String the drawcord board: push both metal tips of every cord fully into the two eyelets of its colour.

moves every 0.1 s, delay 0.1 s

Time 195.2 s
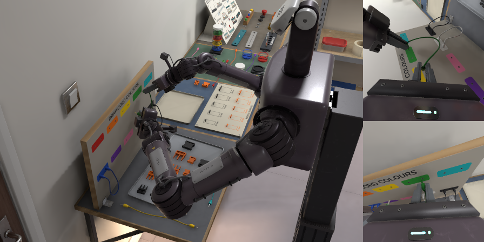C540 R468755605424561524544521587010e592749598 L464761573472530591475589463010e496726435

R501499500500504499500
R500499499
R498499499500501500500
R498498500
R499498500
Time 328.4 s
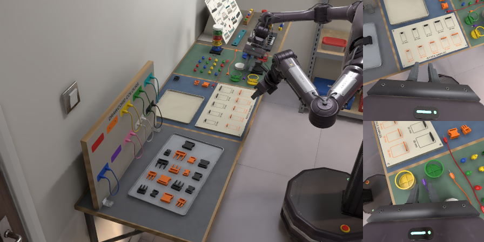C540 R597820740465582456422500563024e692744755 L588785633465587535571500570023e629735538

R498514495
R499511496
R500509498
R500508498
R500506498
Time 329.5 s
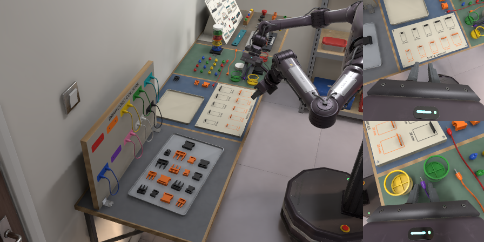C540 R595828738464583457423500563024e689747752 L588785633465587535571500570023e629735538

hold
hold
hold
hold
hold
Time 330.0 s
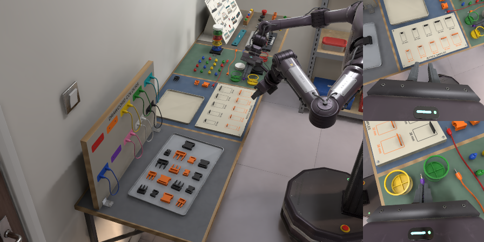C540 R595828738464583457423500563002e689747752 L588785633465587536571500570023e629735538

R501497499
R502491499
R503481501
R503471502
R503464503
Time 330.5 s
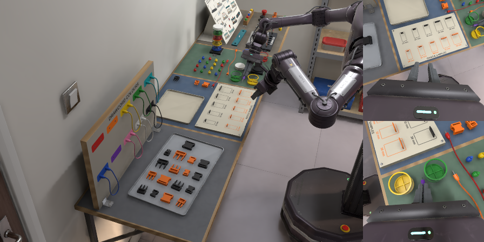C540 R596821739464583457423500563002e692745755 L588785633465587536571500570023e629735538

R504460503499501500500
R504457505498503501500
R505455508497505502500
R506453511496507503500e518486512
R507452513495509504500
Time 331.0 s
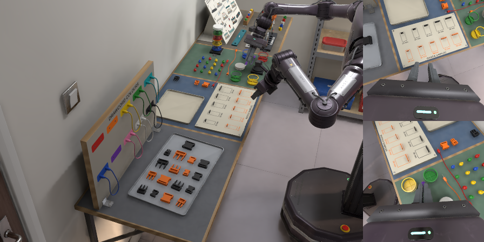C540 R598797743458580457428500569002e700738761 L588785633465587536571500570023e629735538

R507451513495510505500
R507451513495510505500
R507451514496510505500
R506451514496510505500
R506451514496510505500
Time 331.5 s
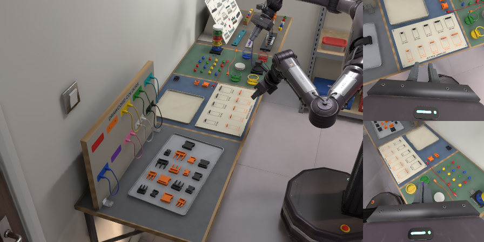C540 R601770751443572460443500582002e713732766 L588785633465587535571500570023e629735538

R507451514496510506500
R507451514496510506500
R507451514497510506500
R506452513497509506500
R506454513497509506500
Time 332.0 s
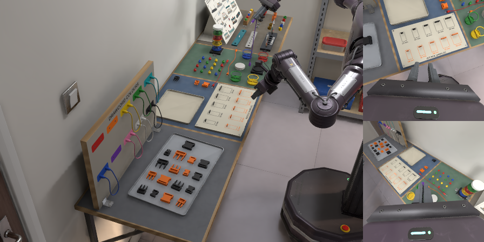C540 R605744759429562468460500592002e723725768 L588785634465587535571500570023e629735538

R505461511498508505500
R504473508499505503500
R503485504500503502500e500495501
R501493501e501497500
R501498499
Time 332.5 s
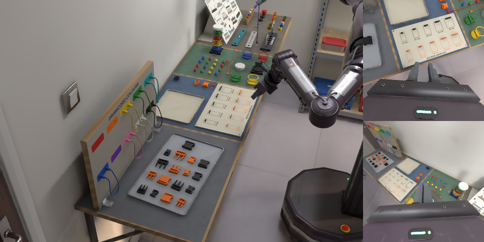C540 R606731763423558474468500595002e726721768 L588785634465587535571500570023e629735538

hold
hold
hold
hold
hold
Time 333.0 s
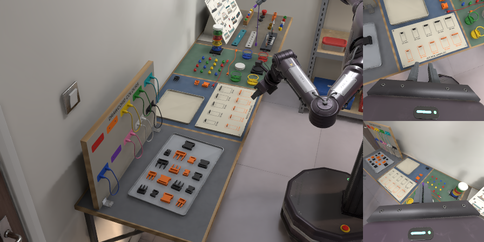C540 R606731763423558474468500595002e726721768 L588785634465587535571500570023e629735538

R501500498
hold
hold
hold
hold
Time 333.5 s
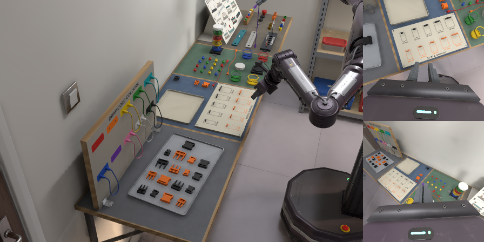C540 R606731763423558474468500595002e726721768 L588785634465587535571500570023e629735538

hold
hold
hold
hold
hold
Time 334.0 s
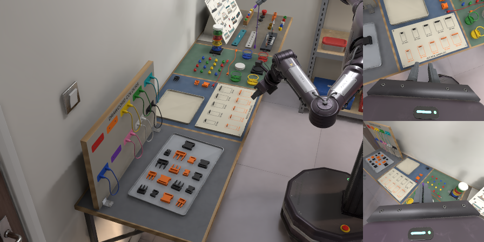C540 R606731763423558474468500595002e726721768 L588785634465587535571500570023e629735538

hold
hold
hold
hold
hold
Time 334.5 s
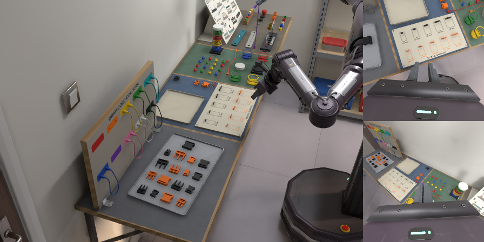C540 R606731763423558474468500595002e726721768 L588785634465587535571500570023e629735538

hold
hold
hold
hold
hold
